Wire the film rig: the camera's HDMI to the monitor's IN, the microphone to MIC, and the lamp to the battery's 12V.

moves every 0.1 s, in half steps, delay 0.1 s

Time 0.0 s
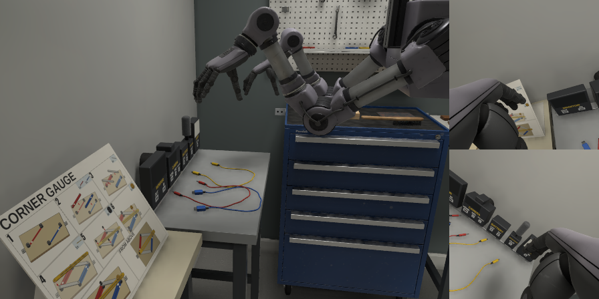C519 R531566612500600500401500516096t515488623i526605624m505606625r484606622l460602603e602579633 L492550505495600503596504526096t515512623i526395624m505394625r484394622l460398603e566566516

hold
Rm500498500
Rm500481499r501490501l500498501
Rm500456485r504458494l505476507
Rm500445462r505437467l511447495
Ri500499500m500459456r503450447l512440467
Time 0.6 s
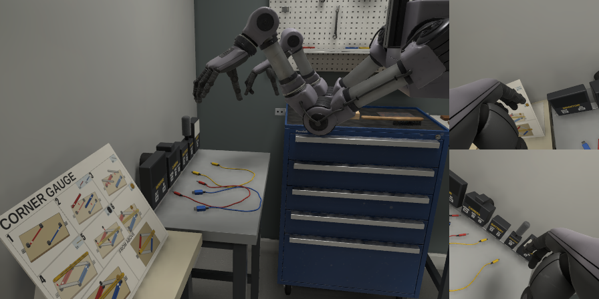C519 R531566612500600500401500516086t515488623i526605624m505572617r487576620l464587609e602579633 L492550505494600503596504526096t515512623i526395624m505394625r484394622l460398603e566566516

Rm500483469r501478458l507462454
Rr500496480l501490466
Ri500501500m500499494r500499493l499502485
Ri500499501m500500496r500500494l500501494
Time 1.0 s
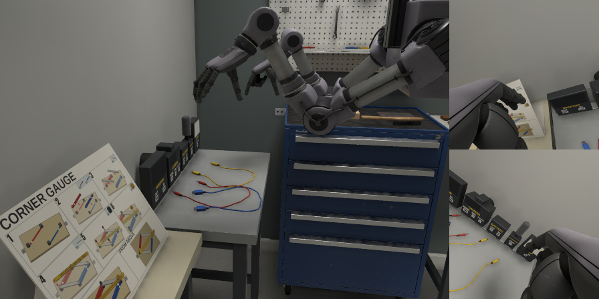C519 R531566612500600500401500516071t515488623i526604625m505544578r489539571l473537564e602579633 L492550505495600503596504526096t515512623i526395624m505394625r484394622l460398603e566566516

Rt500503501i499492501r500501496 L505496493498496502500
Rt500507501i499488501 L514488482496490503500
Rt500510501i499488500l500500499 L524480469495482507500
Rt500511500i499490495 L532474458493474509500
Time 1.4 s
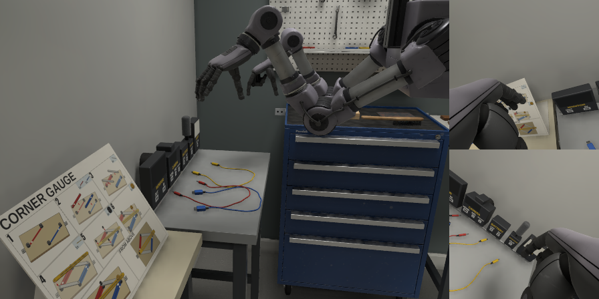C519 R531566612500600500401500516058t515495624i525593626m505544575r489540566l473537560e602579633 L495547501491600500594508533096t515512623i526395624m505394625r484394622l460398603e566567517

Rt500510498i499490491 L538470452491470511500
Rt500510493i499490487 L538468450489470511500
Rt500510489i499491489 L539468448489468511500
Rt500510486i499491493 L539468446488468513500
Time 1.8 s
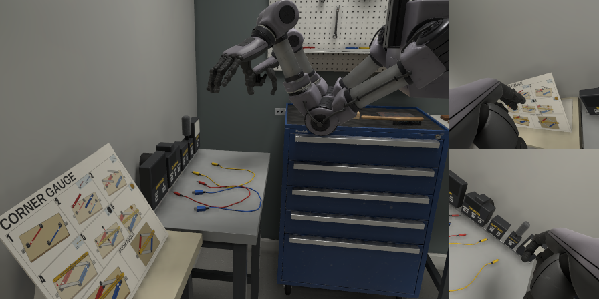C519 R531566612500600500401500516037t515509618i524578612m505544575r489540566l473538560e602579633 L503540489484598490583519553096t515512623i526395624m505394625r484394622l460398603e567567518

Rt500510490i499490497 L539468448489470511500
Rt500510495i499490499 L539468446489468511500
Rt500511499i499495500 L539468448489468511500
Rt500505500i500496500 L538468450489470511500
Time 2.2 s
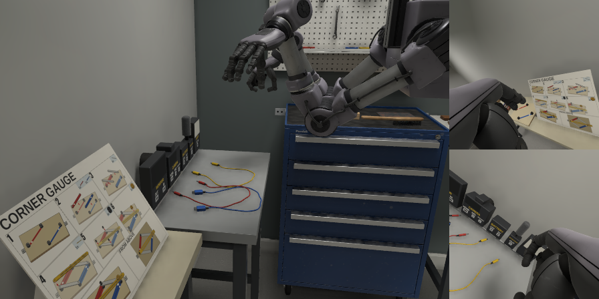C519 R531566612500600500401500516021t515520608i523568609m505544575r489540566l473538560e602579633 L510534479479596479568529567096t515512623i526395624m505394625r484394622l460398603e567567517

Rt500502500 L537468448489470511500
Rt500501500i500498500 L537468448489468511500
Rt500502500 L537468448489468511500
Rt500504500 L536470450488470513500
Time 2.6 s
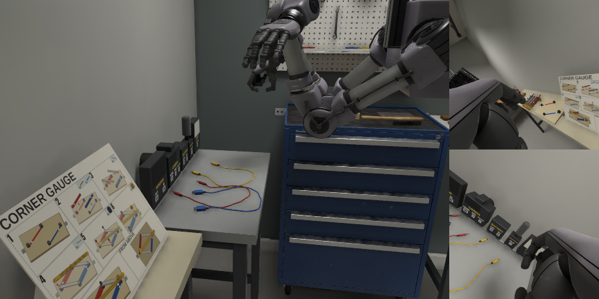C519 R531566612500600500401500516014t515525609i523565610m505544575r489540566l473538560e602579633 L520526466478591465546541579096t515512623i526395624m505394625r484394622l460398603e564568512

Rt500502499i500497499m500500499 L537470448488470513500
Rt501509497i499491496m500500497r500500498l500500498 L536472450489470511500
Rt500501500i500501500m500499500r500501500l500500499 L529476459491476507500
Rm500500501r500500501l500500501 L522482470493482505500
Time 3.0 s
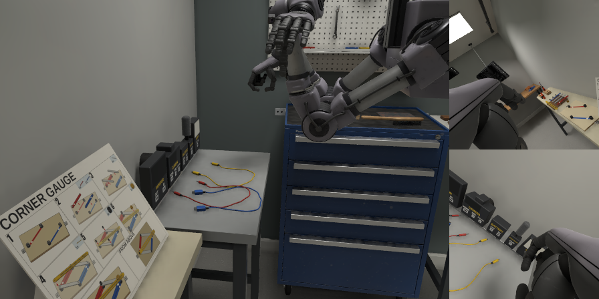C519 R531566612500600500401500516006t516531607i522559607m505544573r489540565l473538559e602579633 L527520456478586454526550582096t515512623i526395624m505394625r484394622l460398603e562568506

Ri500505502r500500501l500500501 L512490483498490504500
hold
L500498498500498500500
hold
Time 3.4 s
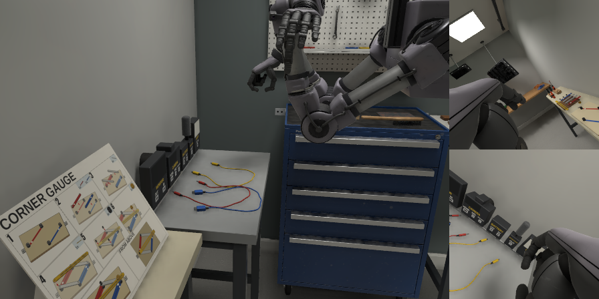C519 R531566612500600500401500516011t515528608i522565609m505544574r489540566l473538559e602579633 L529519453479585452520552583096t515512623i526395624m505394625r484394622l460398603e561568501

hold
hold
R500502496498500500500
R500506488492500499500
R499512480488498499500
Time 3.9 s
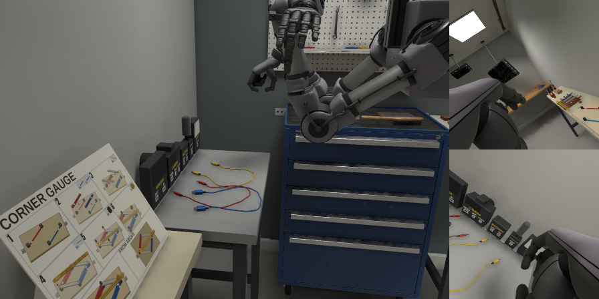C519 R531567612500600499401500516011t515528608i522565609m505544574r489540566l473538559e603579633 L529518453480585451519552583096t515512623i526395624m505394625r484394622l460398603e560567501

R498516471482498500500
R499518464476498499500
R502520454470498496500
R503520446466498496500
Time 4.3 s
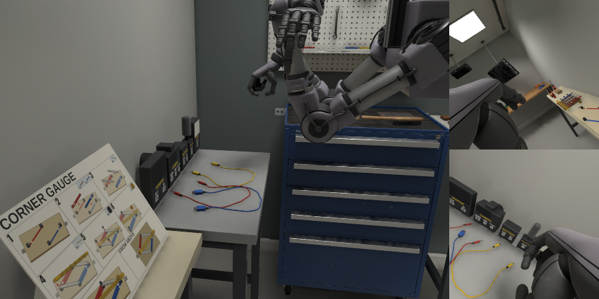C519 R531570604501599484401504514011t515528608i522565609m505544574r489540566l473538559e604581631 L529518453480585451519552583096t515512623i526395624m505394625r484394622l460398603e560567501

R504520440460500495500
R506520434453500492500
R509516429445502489500
R511510427439504484500
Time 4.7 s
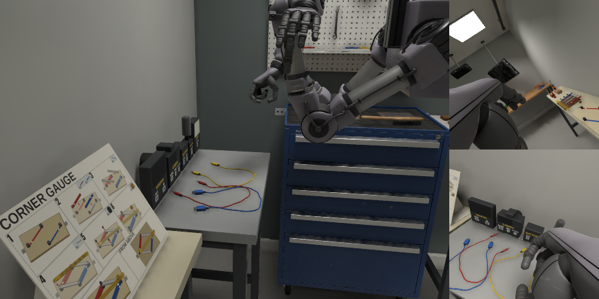C519 R532574590506588454402513512011t515528608i522565609m505544574r489540566l473538559e607585627 L529518453480585451519552583096t515512623i526395624m505394625r484394622l460398603e560567501

R515504427434506480500
R515496429429508475500
R514488435425512470500
R513482445420514464500
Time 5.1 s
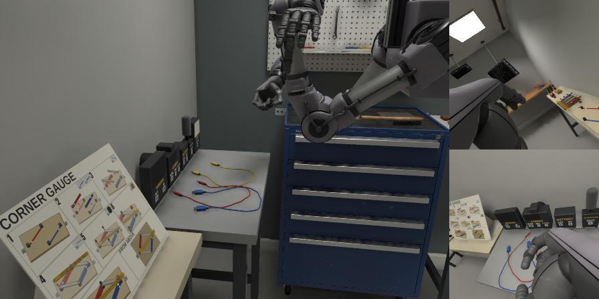C519 R536573572515552416406534505011t515528608i522565609m505544574r489540566l473538559e613591621 L529518453480585451519552583096t515512623i526395624m505394625r484394622l460398603e560567501

R509476457413516457500
R502472472408518448500
R495474493403518441500
R486482514397518435500
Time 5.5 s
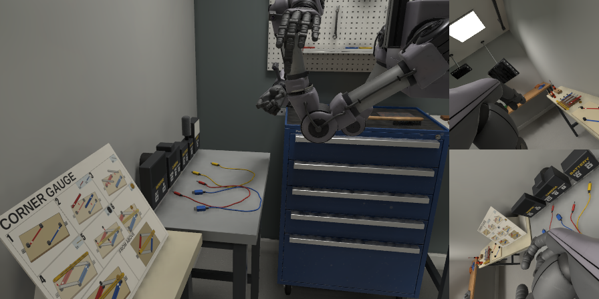C519 R536563564506475403426564479011t515528608i522565609m505544574r489540566l473538559e624597610 L529518453480585451519552583096t515512623i526395624m505394625r484394622l460398603e560567501

R479496536394518428500
R475512555392516426500
R473530571390512428500
R477544584390508432500
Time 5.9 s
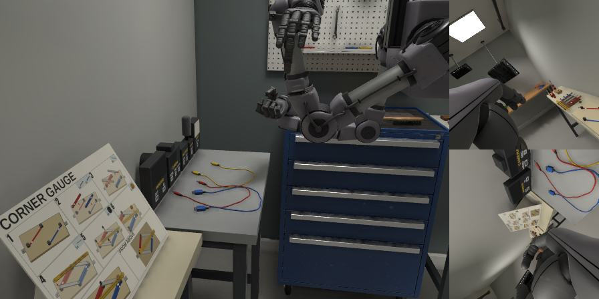C519 R530563577466420450458560432011t515528608i522565609m505544574r489540566l473538559e635601600 L529518453480585451519552583096t515512623i526395624m505394625r484394622l460398603e560567501

R485554591391504440500
R493552592397500453500
R501540591403498470500
R509520590411498489500
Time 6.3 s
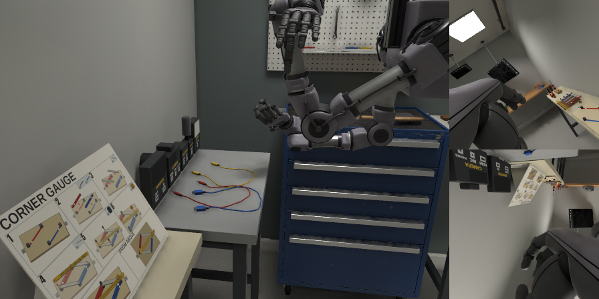C519 R526574600436425514473506404011t515528608i522565609m505544574r489540566l473538559e642602593 L529518453480585451520552583096t515512623i526395624m505394625r484394622l460398603e560567501

R515500591417498506500
R521480593423500521500
R526464594432502532500
R534458597436506540500
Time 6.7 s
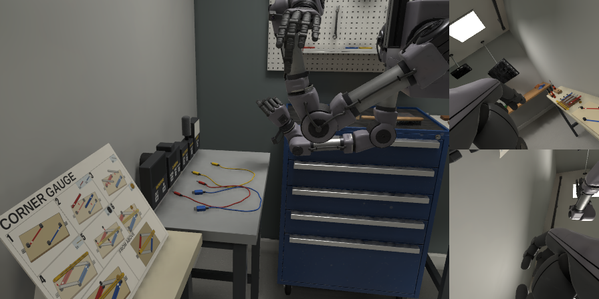C519 R530573619440437549476455414011t515528608i522564609m505544574r489540566l473538559e642602591 L529518453480585451519552583096t515512623i526395624m505394625r484394622l460398603e560567501

R538462599438510545500
R540472598440512547500
R541486594439514549500
R536502585440514545500
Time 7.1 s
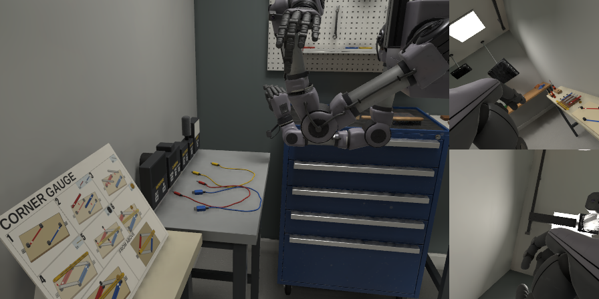C519 R539568641461451578494417445011t515528608i522564609m505544574r489540566l473538559e637601591 L529518453480585451520552583096t515512623i526395624m505394625r484394622l460398603e560567501

R533516577438514543500
R528530566440512541500
R521542557439512539500
R514548546439512535500
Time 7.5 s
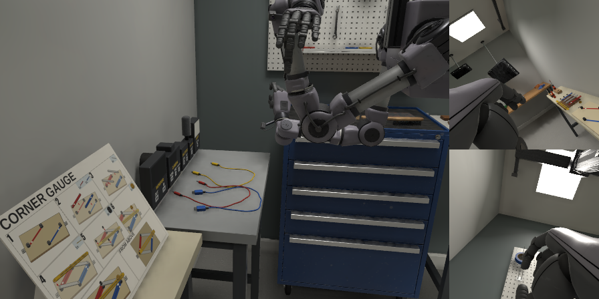C519 R546577659479487597523403492011t515528608i522564609m505544574r489540566l473538559e630601592 L529518453480585451519552583096t515512623i526395624m505394625r484394622l460398603e560567501

R506554533439510533500
R498558520440508529500
R491560509440506527500
R484562496443504523500
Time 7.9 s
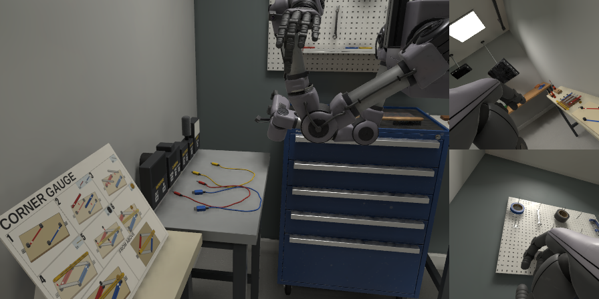C519 R546591664483526595544416531011t515528608i522564609m505544574r489540566l473538559e625599593 L529518453480585451519552583096t515512623i526395624m505394625r484394622l460398603e560567501

R480560485445502519500
R475554477447500518500
R472550468448498516500
R470542464452496514500
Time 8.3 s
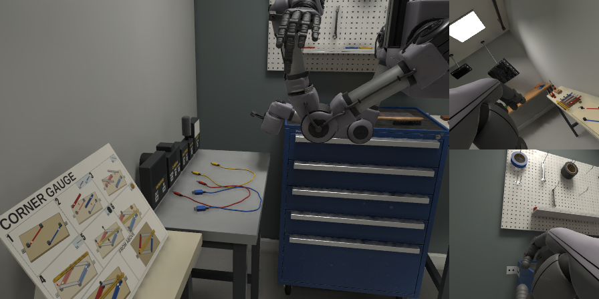C519 R541605659477558578555441560011t515528608i522564609m505544574r489540566l473538559e620598593 L529518453480585451519552583096t515512623i526395624m505394625r484394622l460398603e560567501

R469538458454496512500
R469532456456494511500
R470526452459492509500
R474518452463492507500
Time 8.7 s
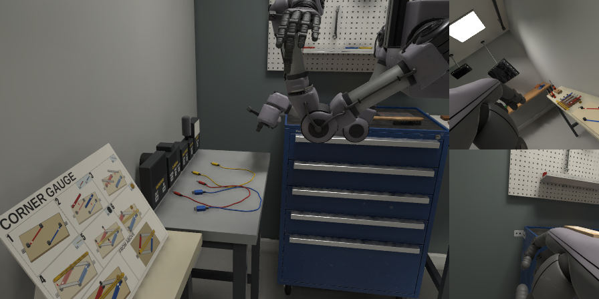C519 R534613648469578555555468577011t515528608i522564609m505544574r489540566l473538559e617597594 L529518453480585451519552583096t515512623i526395624m505394625r484394622l460398603e560567501

R475514455467492506500
R477510457471492504500
R481506459473492505500
R482504464475492505500
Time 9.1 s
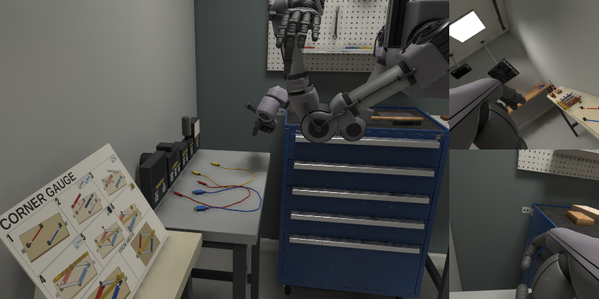C519 R529615637463586534552489585011t515528608i522564609m505544574r489540566l473538559e614596594 L529518453480585451519552583096t515512623i526395624m505394625r484394622l460398603e560567501

R486502468479494503500
R489502472484494502500
R491502477488494502500
R494500485492496501500
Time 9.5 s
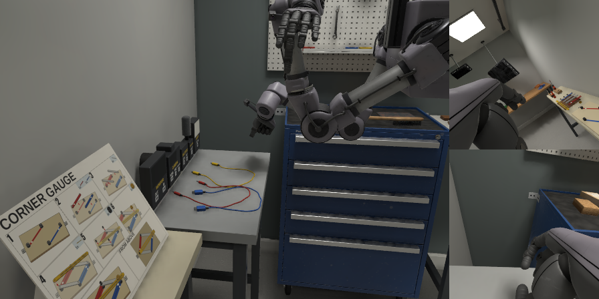C519 R526616631460589522548500588011t515528608i522564609m505544574r489540566l473538559e613596594 L529518453480585451519552583096t515512623i526395624m505394625r484394622l460398603e560567501

R495498491494498501500
hold
R500500500
hold
hold
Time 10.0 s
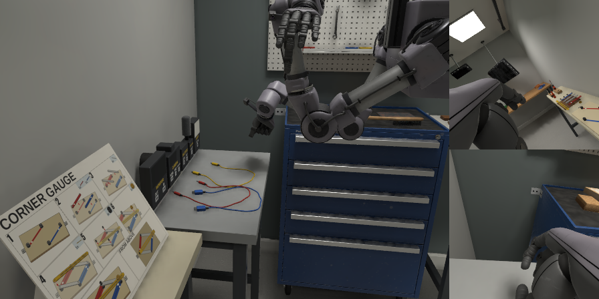C519 R525616629459589518547503588011t515528608i522564609m505544574r489540566l473538559e613596594 L529518453480585451519552583096t515512623i526395624m505394625r484394622l460398603e560567501

hold
B502505500
B506513500
B511522500
B515530500
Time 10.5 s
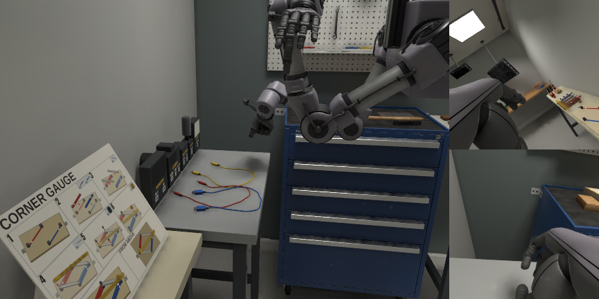C519 R523616627459589518547503588011t515528608i522564609m505544574r489540566l473538559e610596590 L527519450480585451520552583096t515512623i526395624m505394625r484394622l460398603e557567496

B519538500
B522545500
B525551500
B527554501
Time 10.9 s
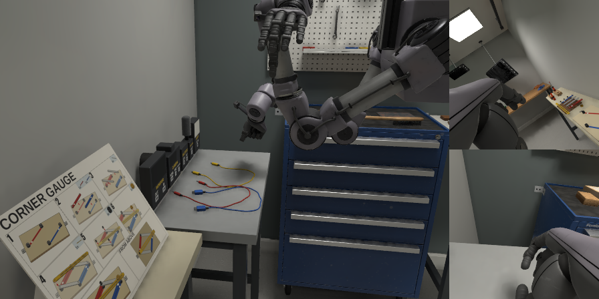C519 R512616610459589518547504588011t515528608i522564609m505544574r489540566l473538559e597596573 L515518433480585451519552583096t515512623i526395624m505394625r484394622l460398603e545567479

B529558501
B530560500
B531561500
B530561500
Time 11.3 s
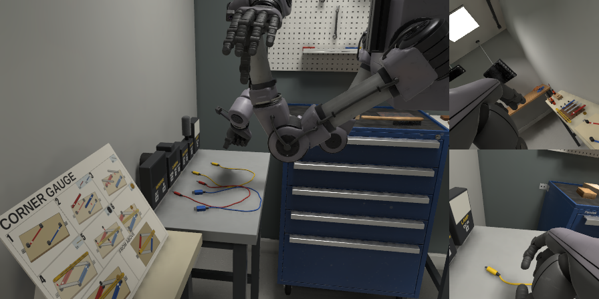C519 R495616587459589518547503588011t515528608i522564609m505544574r489540566l473538559e580596549 L499519410480585451519552583096t515512623i526395624m505394625r484394622l460398603e528567455

B528557500
B526553500
B524548500
B521543500
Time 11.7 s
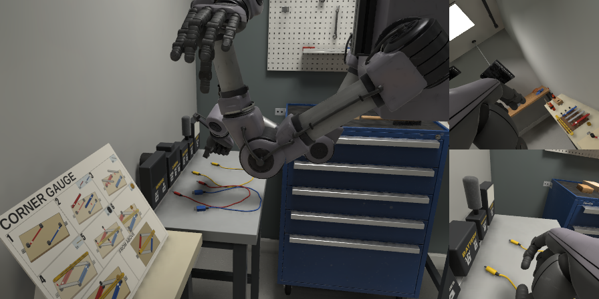C519 R480616567459589518547504588011t515528608i522564609m505544574r489540566l473538559e568596532 L484518390480585451519552583096t515512623i526395624m505394625r484394622l460398603e516567438

B518536500
B514529500
R502500502 B510520500
B505510500
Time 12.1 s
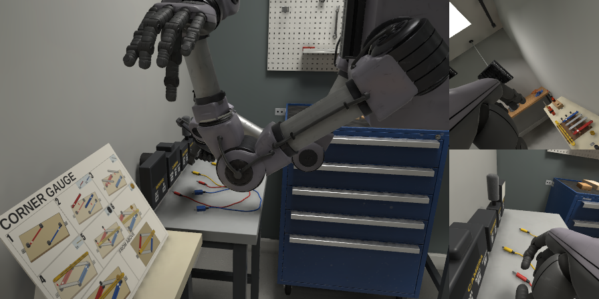C519 R469616551459589518547504588011t515528608i522564609m505544574r489540566l473538559e556596515 L473518374480585451519552583096t515512623i526395624m505394625r484394622l460398603e504567422

hold
hold
hold
hold
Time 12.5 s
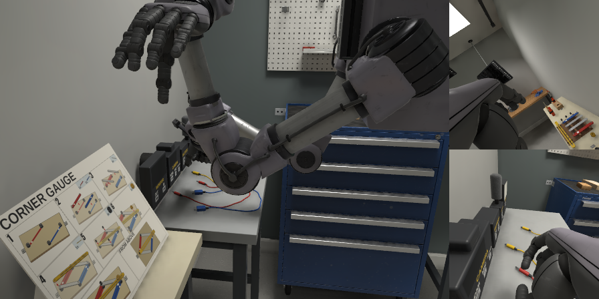C519 R468616550459589518547503588011t515528608i522564609m505544574r489540566l473538559e556596515 L472518373480585451519552583096t515512623i526395624m505394625r484394622l460398603e503567421

hold
hold
R497512496
R491526491
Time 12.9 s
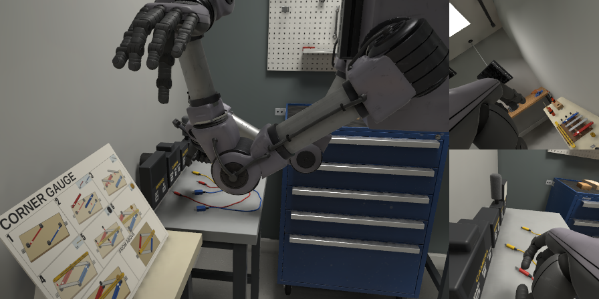C519 R468616550459589518547503588011t515528608i522564609m505544574r489540566l473538559e556596515 L472518373480585451519552583096t515512623i526395624m505394625r484394622l460398603e503567421

R486538486
R482544484
R480550481
R480552481
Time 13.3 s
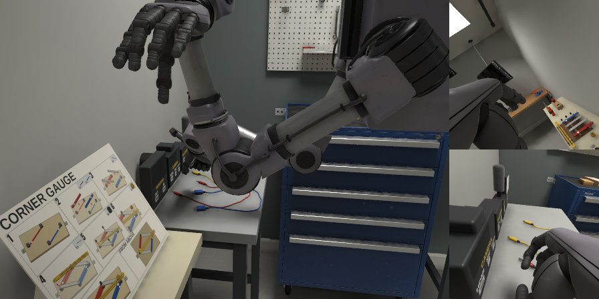C519 R465625546459589518547503588011t515528608i522564609m505544574r489540566l473538559e554595511 L472518373480585451519552583096t515512623i526395624m505394625r484394622l460398603e503567421

R482552482500498500500
R482552482
R486546484
R489540491
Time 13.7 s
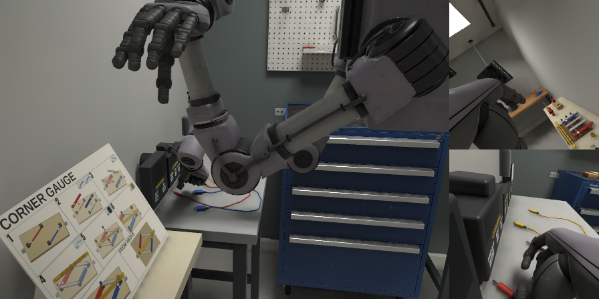C519 R461636542459589518546503589011t515528608i522564609m505544574r489540566l473538559e551594509 L472518373480585451519552583096t515512623i526395624m505394625r484394622l460398603e503567421

R495530495
R500520500
R500510500
hold
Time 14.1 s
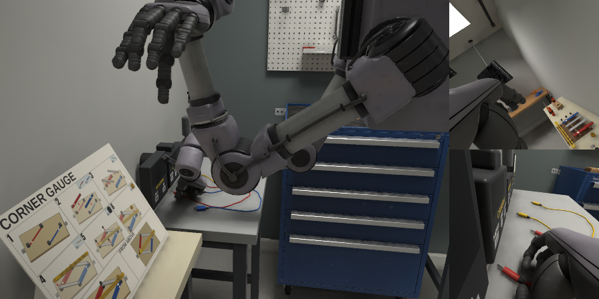C519 R460642542459589518546503589011t515528608i522564609m505544574r489540566l473538559e550593510 L472518373480585451519552583096t515512623i526395624m505394625r484394622l460398603e503567421

hold
hold
hold
R500504500
R500506500
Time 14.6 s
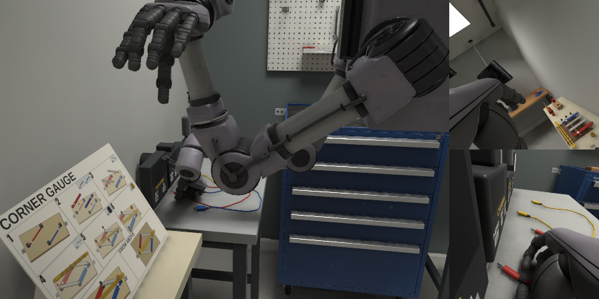C519 R459642542459589518546503589011t515528608i522564609m505544574r489540566l473538559e550593510 L472518373480585451519552583096t515512623i526395624m505394625r484394622l460398603e503567421

R500506500
R502506500
R500500500
hold
R500500502
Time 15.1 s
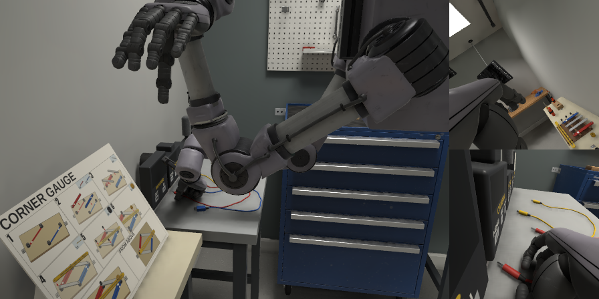C519 R459643541459589518546503589011t516528608i522564609m505544574r489540566l473538559e550593510 L472518373480585451519552583096t515512623i526395624m505394625r484394622l460398603e503567421

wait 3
R502500498t500504500i500498500
Rt500507500i500495500
R500500498t500506500
Ri500495500
